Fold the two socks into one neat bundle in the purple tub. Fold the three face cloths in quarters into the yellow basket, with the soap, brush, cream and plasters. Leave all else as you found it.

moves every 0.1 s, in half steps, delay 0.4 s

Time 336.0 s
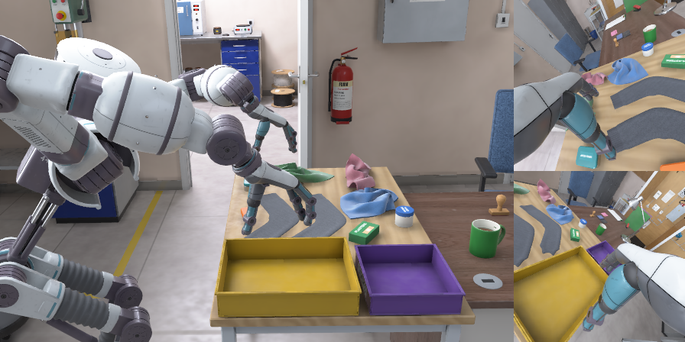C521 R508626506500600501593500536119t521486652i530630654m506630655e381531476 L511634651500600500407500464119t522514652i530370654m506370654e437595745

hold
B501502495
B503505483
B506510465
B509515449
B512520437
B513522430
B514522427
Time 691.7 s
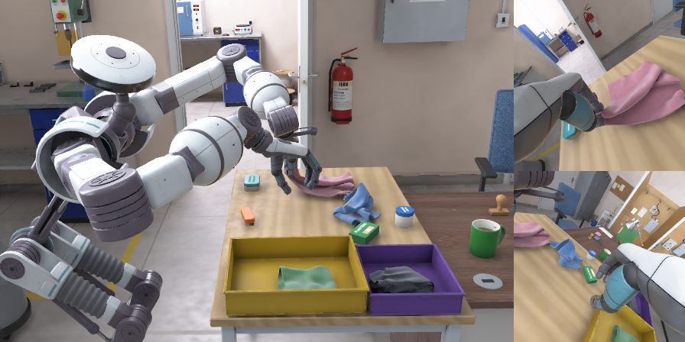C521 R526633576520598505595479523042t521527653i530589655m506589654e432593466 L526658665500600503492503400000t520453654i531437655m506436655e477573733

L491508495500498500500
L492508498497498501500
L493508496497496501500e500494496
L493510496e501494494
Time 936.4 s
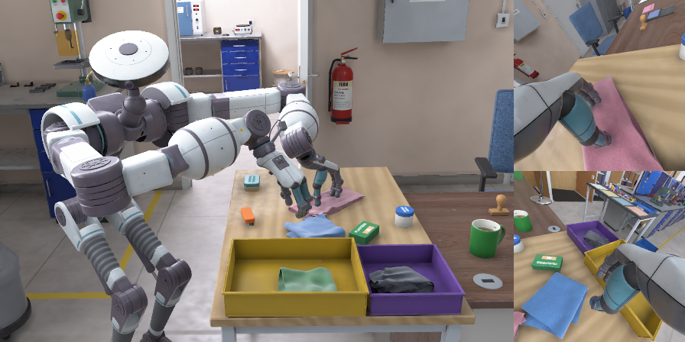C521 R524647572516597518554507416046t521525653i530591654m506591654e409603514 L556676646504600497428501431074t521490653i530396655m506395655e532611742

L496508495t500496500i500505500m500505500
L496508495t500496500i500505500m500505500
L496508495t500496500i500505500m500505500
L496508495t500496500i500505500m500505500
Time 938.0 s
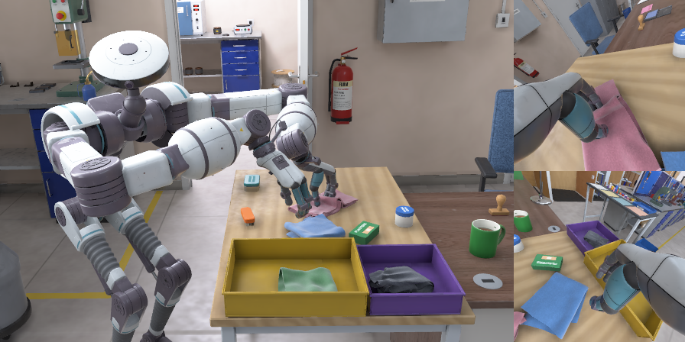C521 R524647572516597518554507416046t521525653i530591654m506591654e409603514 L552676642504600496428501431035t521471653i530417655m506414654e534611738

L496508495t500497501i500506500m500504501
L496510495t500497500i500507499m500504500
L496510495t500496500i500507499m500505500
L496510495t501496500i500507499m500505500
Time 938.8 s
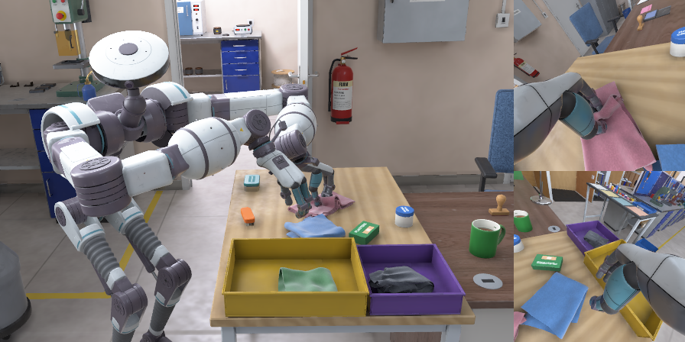C521 R524647572516597518554507416046t521525653i530591654m506591654e409603514 L551676641504600497428501431019t521464653i530426655m506422654e534611736

L496510495t500495500i500501499m500499500
L496510495t501489497i500510496m500505498
Lt502480493i500519494m501509497
Lt503472489i499524491m501512495
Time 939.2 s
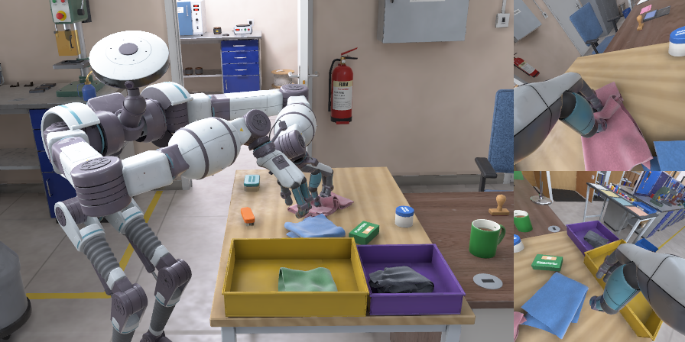C521 R524647572516597518554507416046t521525653i530591654m506591654e409603514 L550675640505600497428501431015t522462654i530428656m506425655e534611735

Lm501510496
L500508500t502474490
hold
Lm500509497
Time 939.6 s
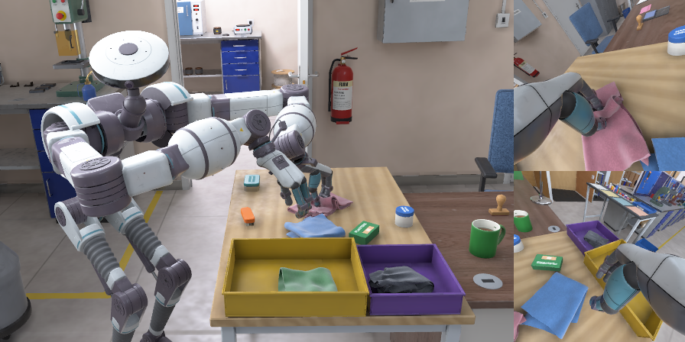C521 R524647572516597518554507416046t521525653i530591654m506591654e409603514 L549676640504600497428501431009t522458653i530430655m506427654e535612735

Lt503474490
hold
L498502499500502500500t503473490i500522491
R503502499501500498500 L496494498498502499500
R504504497502500496500 L495484497496504498500
R504506497503500495500 L494474495496504498500m501509497
R501506498505500496500 L493466492496506495500
R504506497505500496500 L494460490494506495500
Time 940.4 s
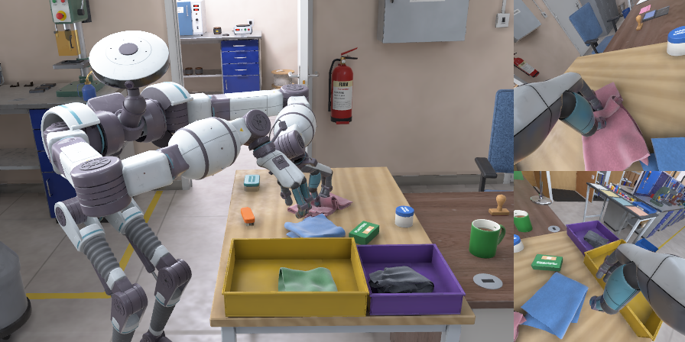C521 R524647572517597518554507416046t521525653i530591654m506591654e409604514 L549675639505600496427501431008t521458653i526430655m506428654e535611735

R505506498503500495500 L494458490494510495500t504472490e496482512
R507508499503500495500 L495458488493516496500e494478517
R507510499 L496458487491522495500
R508510497502500496500 L496458487491524495500
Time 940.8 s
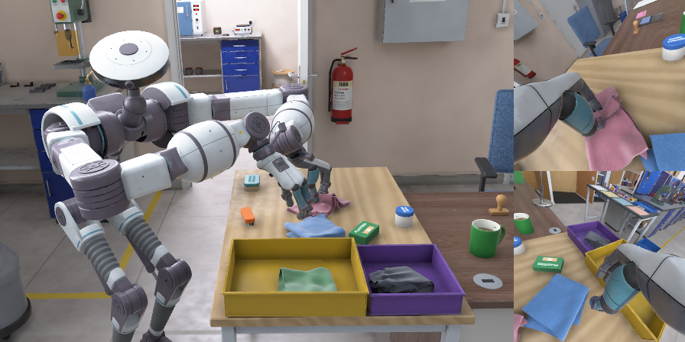C521 R525648572519596521554507416046t521525653i530591654m506591654e408606513 L548670638507600493425500434008t521458653i526430655m506429654e534610736

R507510499502498496500 L496460487492524494500i503523491m500508496
R507508499 L497466487492524494500
R507506499 L498472490493524496500m500508496
R509506500 L500480491494526499500
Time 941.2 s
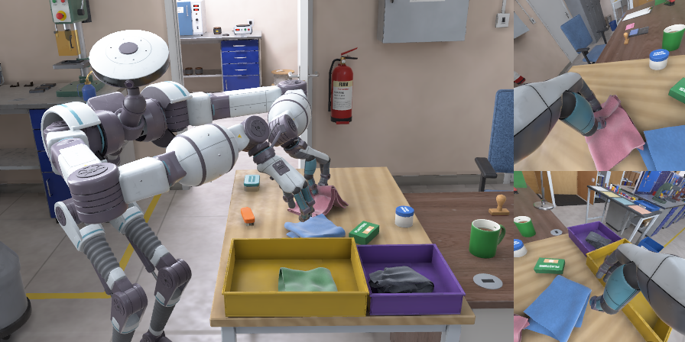C521 R527650572522595522554507416046t521525653i530591654m506591654e407608513 L547660635509599486416500445007t522458653i526430655m506430654e533606740

R508506502 L502484492496526500500
R506506501502500501500 L504486493496526498500t501471489
R506504501501502503500 L504488493496526498500
R506504501 L505488496498526499500
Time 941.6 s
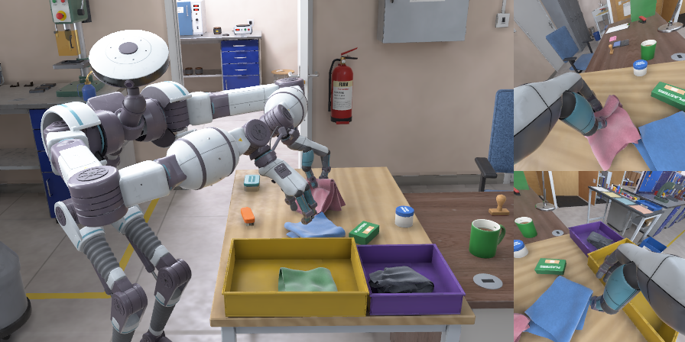C521 R528651571523595523555507417046t521525653i530591654m506591654e407609513 L547654632509598481409500459007t523458653i527431655m506431654e530605746

R505502503 L505490496497526501500
R505504503499500502500 L505490494497526501500m501507497
R505504503 L505492494497528501500
R505504503 L505494494497528501500
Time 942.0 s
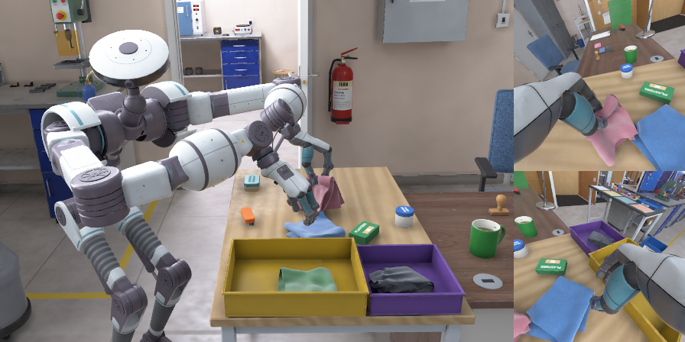C521 R530652572522595523554508416046t521525653i530591654m506591654e409609514 L547651630505597478402500478007t525458653i527431655m505431653e528606751

R506504501499502502500 L506496496496526500500e483498529
R508504502e511494505 L507494495496526498500
R509504505500500504500 L507496495498526499500
R509502505500500504500 L507496495497526501500
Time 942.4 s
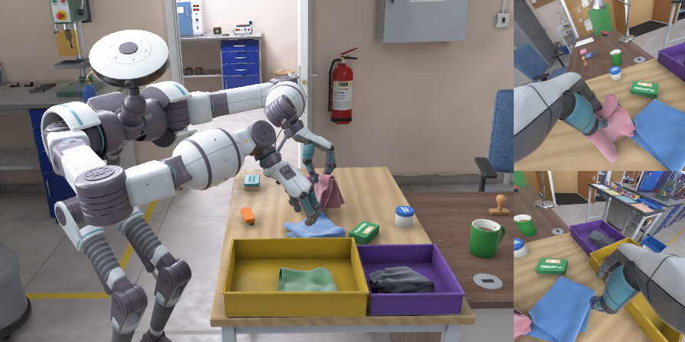C521 R531653572521595523554508416046t521525653i530591654m506591654e410609515 L548650629500597476400499497007t526458653i527431655m506432653e525606757

R509506505500502504500 L507500495497526501500
R510506503500502504500 L510498494498526499500
R511504505499500506500 L508498493500526500500
R511504505499500506500 L508498493500528500500i502523491
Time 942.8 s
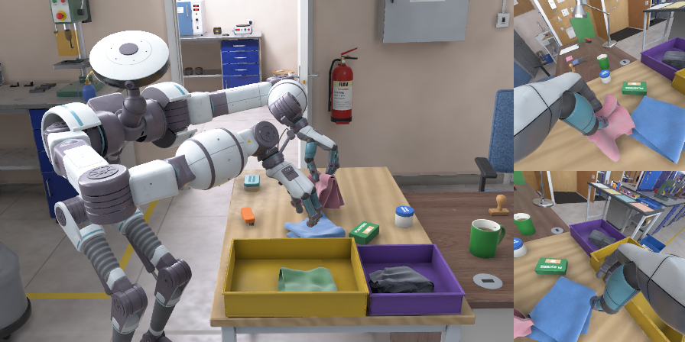C521 R532654573519595523553509416046t521525653i530591654m506591654e413609516 L549649628496597475401500515006t527458653i527431655m506433653e522606761

R512506506499502506500 L511498492497528501500
R512506506499502506500 L513498493497526501500
R512506508499500506500 L510498494500526500500t496470489
R511506505500502504500 L510500494500526500500m500506497
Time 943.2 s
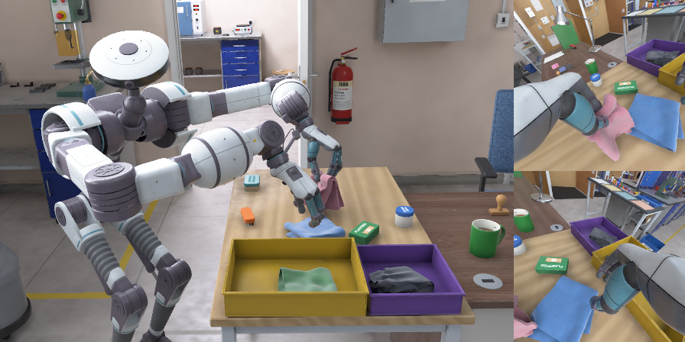C521 R534655574515596522552511416046t521525653i530591654m506591654e416608518 L551648626492597477406500534006t528458653i529431656m506433653e521607764

R511506505500502504500 L509500491500526500500
R512506506499500506500 L511500492498526499500m500507497
R513506505499500506500 L509500491498528499500t496469488
R512508506499500506500 L509500491499528502500i494521491
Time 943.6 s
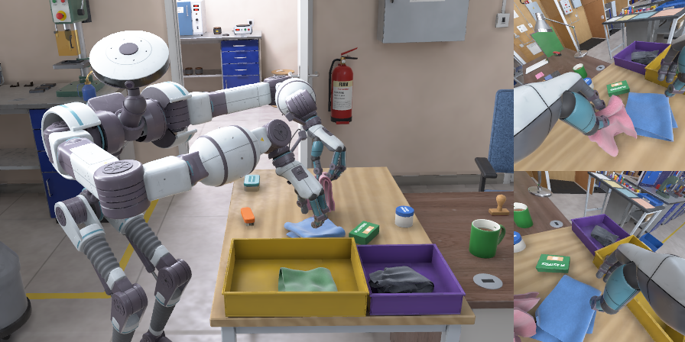C521 R536656575512597522551513415046t521525653i530591654m506591654e420608521 L552648625488597478413500549006t529459654i535433655m506433653e520607765

R512508506499500506500 L508498488499526502500
R512508506500500509500 L509498487500526500500e507494490
R512508504500500509500 L509500487498526499500i491519492e507492490
R512508506499500506500e519492516 L509500487498526499500
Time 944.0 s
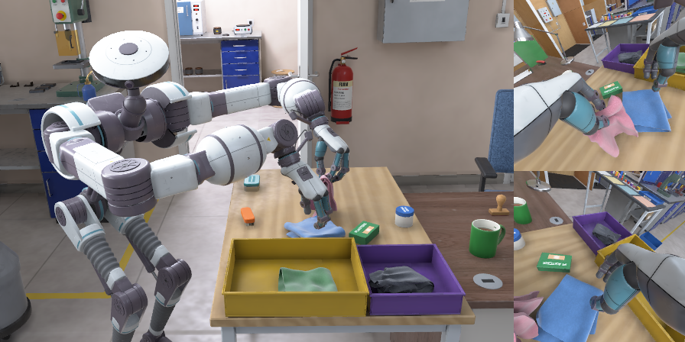C521 R539657576508597522550515415046t521525653i530591654m506591654e424608524 L554648623484597481423500564005t529459654i535433655m506434653e521608764

R511508505499500506500 L507502490500524500500t497468488i492520492
R512502504499500506500 L505498489500522500500i498522491
R507508504 L505502491499516502500i501523490m501506498
R505506503499500502500 L504500493499512502500t502467488
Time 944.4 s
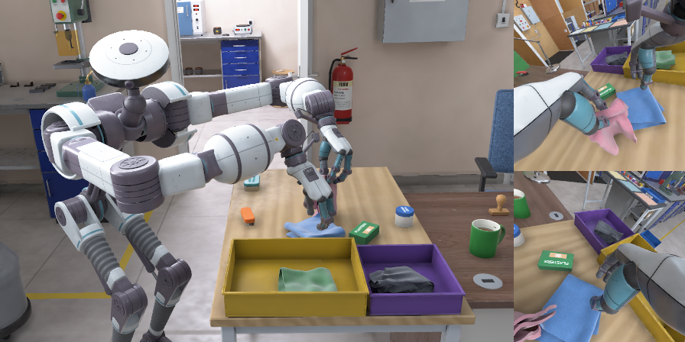C521 R541659577502598522549518415046t521525653i530591654m506591654e428608527 L556648621480597484436500577004t527459654i533434655m506435652e522606761

L504500497500506500500
hold
Li504523491
hold
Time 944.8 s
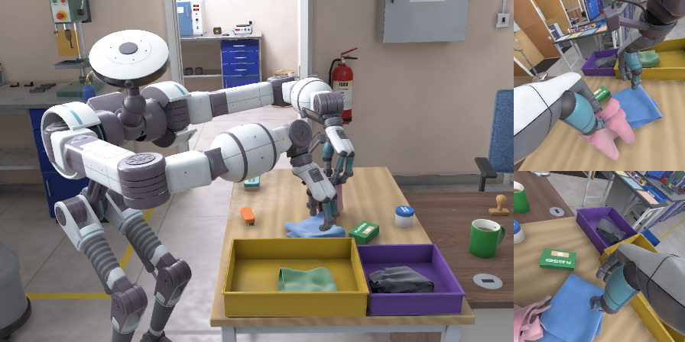C521 R543660578499598521549519415046t521525653i530591654m506591654e431607529 L557648619478597486447500585005t522459654i525434655m506435653e524606758

L500500500
Li501524490m500507497
hold
Lt501466487
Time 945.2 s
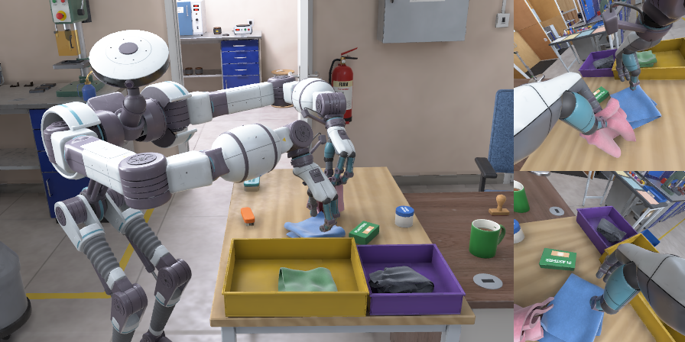C521 R543660578499598521549519415046t521525653i530591654m506591654e431607529 L557648619478597487449500586005t524459654i528433656m506434653e524606758

Lm501508497
hold
hold
hold
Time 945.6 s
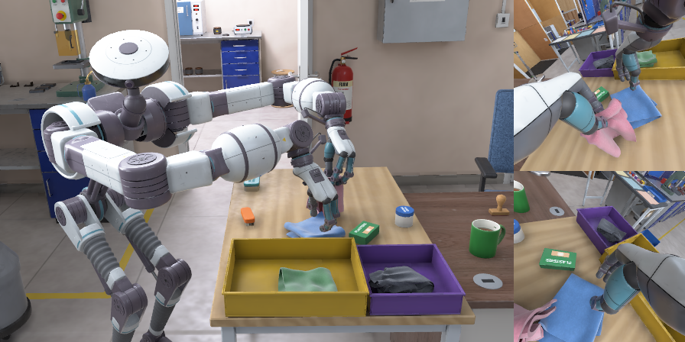C521 R543660578499598521549519415046t521525653i530591654m506591654e431607529 L557648619478597487449500586005t524460654i529434656m505434653e524606758

hold
R500504500499500502500
R502510501
R502516501497500501500
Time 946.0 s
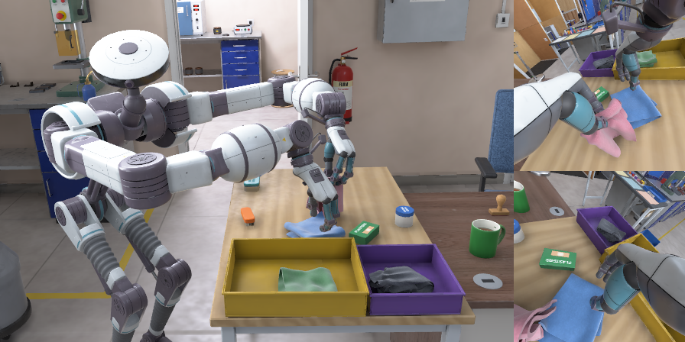C521 R543660578499598521549519415046t521525653i530591654m506591654e431607529 L557648619478597487449500586005t524460654i529434656m506435654e524606758

R502518501496498503500
R503522499496498503500
R503526499495498502500
R501528498495498502500
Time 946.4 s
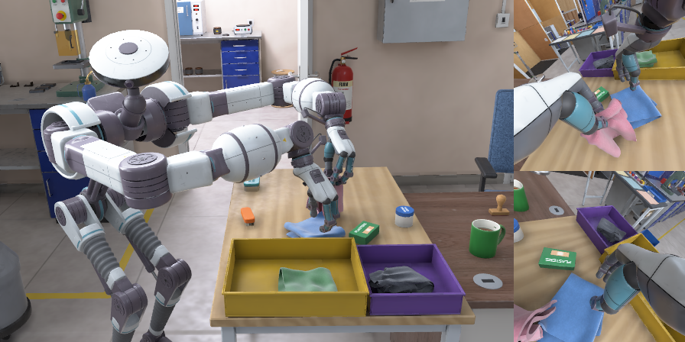C521 R543662578498598520548518414046t521525653i530591654m506591654e431608530 L557648619478597487449500586005t524460654i529434656m506435654e524606758

R500526500495498502500
R503524499495498502500
R502522501496498503500
R500518500496498503500e506498505
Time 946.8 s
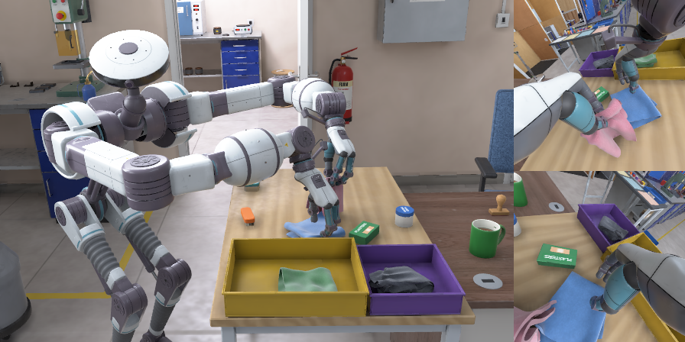C521 R543667578496599517549516415046t521525653i530591654m506591654e433610531 L557648619478597487449500586005t524460654i529434656m506435654e524606758

R501514498
hold
R500502500
hold
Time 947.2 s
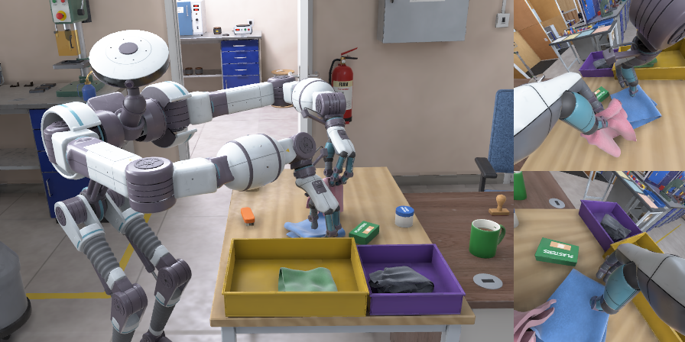C521 R543672578494599514550515415046t521525653i530591654m506591654e434611532 L557648619478597487449500586005t524460654i529434656m506435654e524606758

hold
hold
hold
R500504500
R500508500
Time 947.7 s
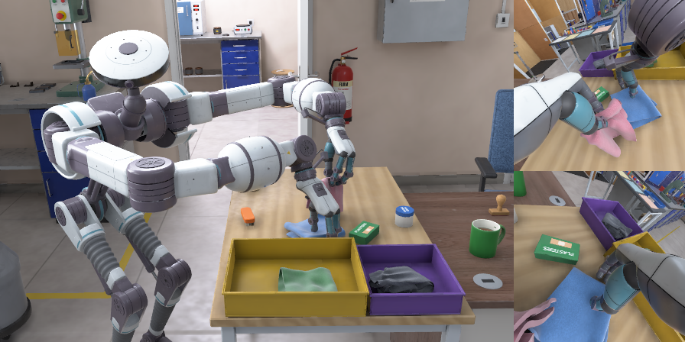C521 R543672578494599513550514415046t521525653i530591654m506591654e434611532 L557648619478597487449500586005t524460654i529434656m506435654e524606758

R500508500
R500508500
R500508500
R500508500
R500506500
R500506500
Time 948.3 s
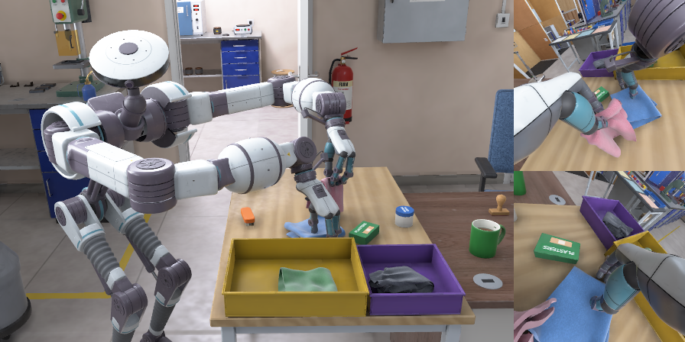C521 R543674578494599513550515415046t521525653i530591654m506591654e434612532 L557648619478597487449500586005t524460654i529434656m506435654e524606758

R500506500t500500501
hold
hold
hold
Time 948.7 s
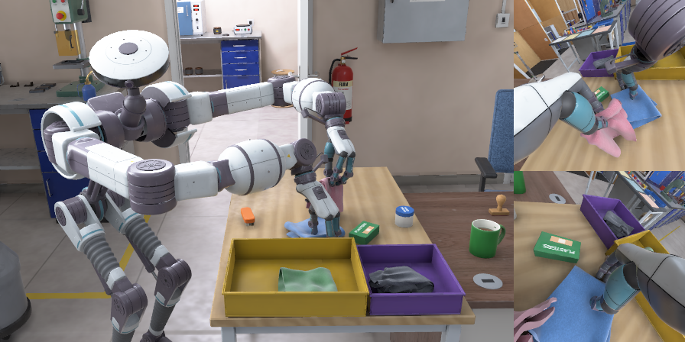C521 R543675578494599513550515415046t521525653i530591654m506591654e434612532 L557648619478597487449500586005t524460654i529434656m506435654e524606758

Rt500499500
hold
Rt500505500i500497500m500496500
R498504504t500506500i500495500m500495500
R497504505m500495500
R497504505t500506499i500495500m500495500
R498504504t500506499i500495500m500495500
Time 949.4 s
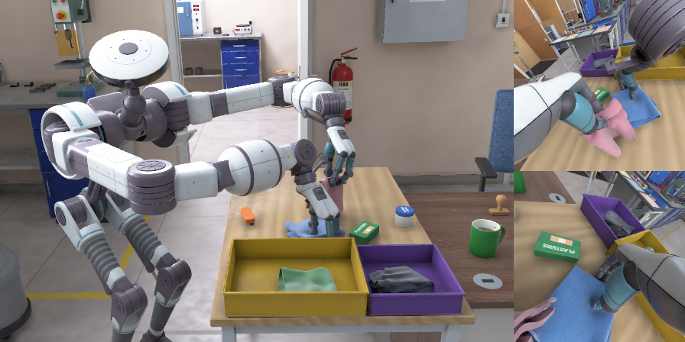C521 R543675578494599514550515415043t521526654i530590654m506590655e434613532 L557648619478597487449500586005t524460654i529434656m506435654e524606758

R498504504i500495500m500495500
R495504504i500495500m500495500
R495506504t500504500i500495500m500495500
R497506505t500504500i500495500m500495500
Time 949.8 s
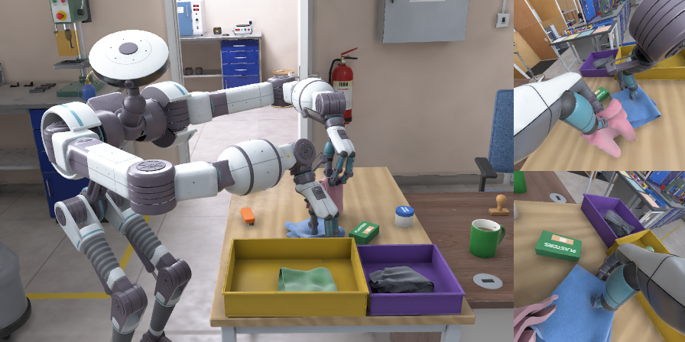C521 R543675579494599514550515415032t521531653i530583655m506583655e434613532 L557648619478597487449500586005t524460654i529434656m506435654e524606758

R497506505i500495500m500495500
R497506505t500504500i500494500m500495500
R497508505t500504500i500494500m500495500
R496508507t500504500i500494500m500494500
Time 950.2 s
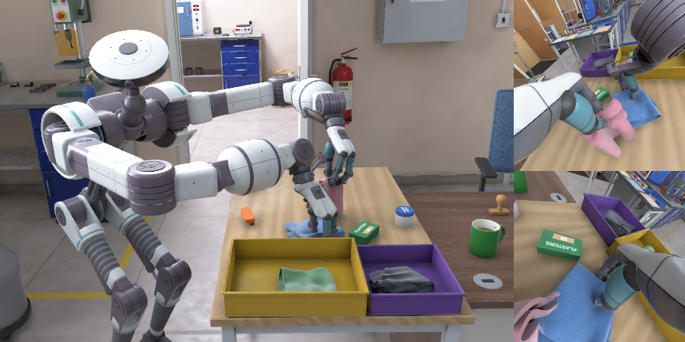C521 R542675580494599514550515415024t521534653i530579655m506578655e434613532 L557648619478597487449500586005t524460654i529434656m506435654e524606758

R496506507t500505500i500493499m500494499
R496508507t500505500i500492499m500494499
R496508507t500505500i500492499m500494499
R496508507t500501500i500498500m500494500
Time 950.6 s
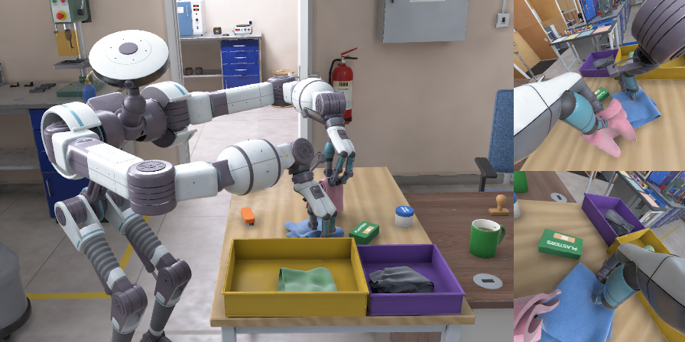C521 R542675581494599514550515415015t521537653i530574655m506573655e434613532 L557648619478597487449500586005t524460654i529434656m506435654e524606758

R496508507i500499499m500494499
R496508507m500493499
R495508509t501509498i500493498m500497498
Rt502519495i500486496m501494497
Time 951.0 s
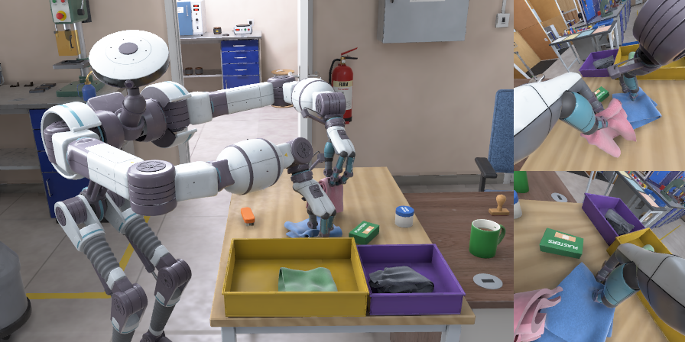C521 R541675582494599514550515415011t521538654i530571656m506568656e434613532 L557648619478597487449500586005t524460654i529434656m506435654e524606758

Rt503529491i499480493m501491495
Rt504531488i499479491m501489494
R499506502t504531489
hold
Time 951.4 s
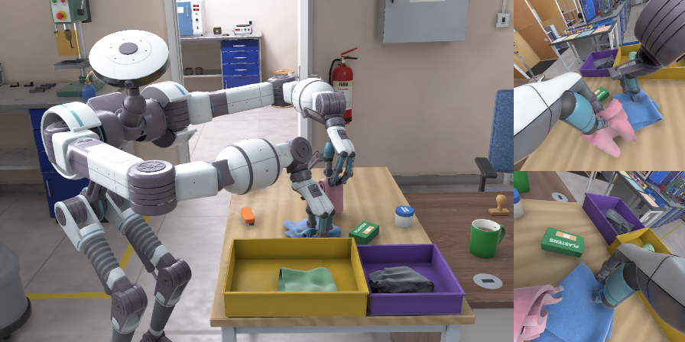C521 R540675583494599514550515415008t521539654i530569655m506566655e434613532 L557648619478597487449500586005t524460654i529434656m506435654e524606758

hold
hold
hold
R499502502498500499500
R496494503497500496500 L503498499
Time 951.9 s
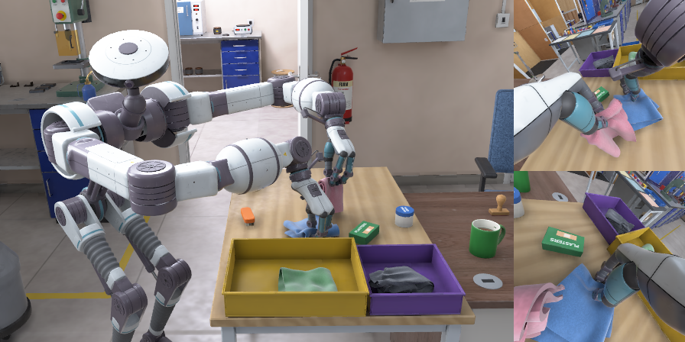C521 R540675583494599514550515415005t521541653i532566654m506566655e434613532 L557648619478597487449500586005t524460654i529434656m506435654e524606758

R495484506498500495500
R492476507499502493500m501488495 L503496499
R491468509498502490500t503530489 L502496501
R487464512498500490500i497481492m501488494 L504494502
R486464513498500490500 L504496502
R488466514498500490500e489480490 L504496500
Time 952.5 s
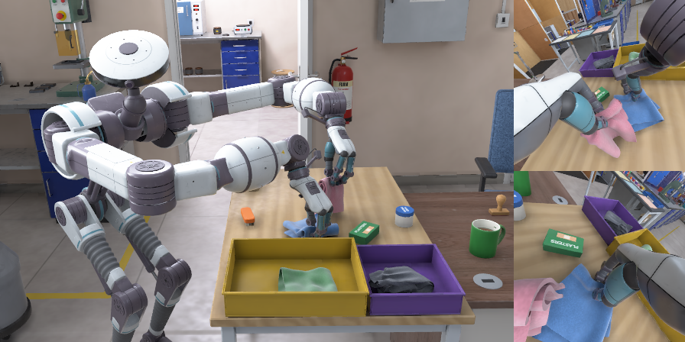C521 R540672584497599513550512414004t522541653i532566654m506566655e433612531 L557648619478597487449500586005t524460654i529434656m506435654e524606758

R487466516500500491500t504531489
R486466515500500491500 L502498501502502501500
R483466516502502492500m500488494 L501496503
R482468518502502492500 L504496502
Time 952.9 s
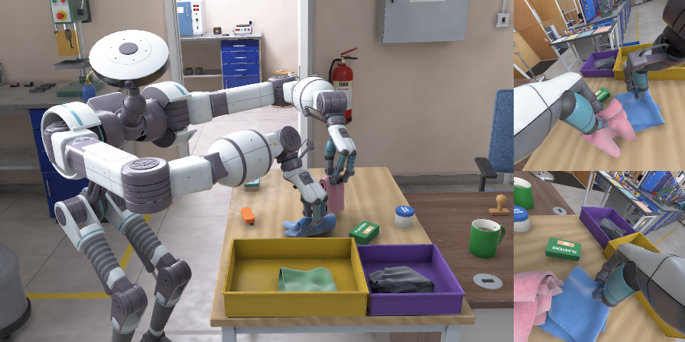C521 R537664586506599511551507414004t521541653i529566655m506566655e431609529 L558647619478597487449500586005t524460654i529434656m506435654e524606758

R481468520500500491500i500480491 L504496502
R481470520500500491500e490482493
R480470521501500494500 L500496500
R480472521501502494500 L501494498
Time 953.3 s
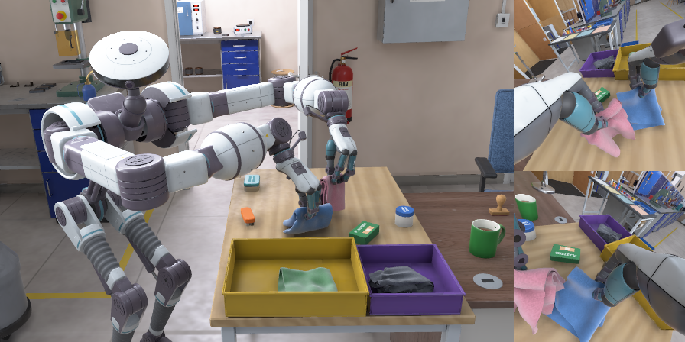C521 R534657590512599512550504414004t521541654i529566655m505566655e429607528 L559646619478597487450500586005t524460654i529434656m506435654e525606758

R479472523499502493500 L502492496500502500500
R480472521498502495500 L503490495
R484470519500502496500 L503488495500502500500
R486470518502504496500 L502484496500504500500
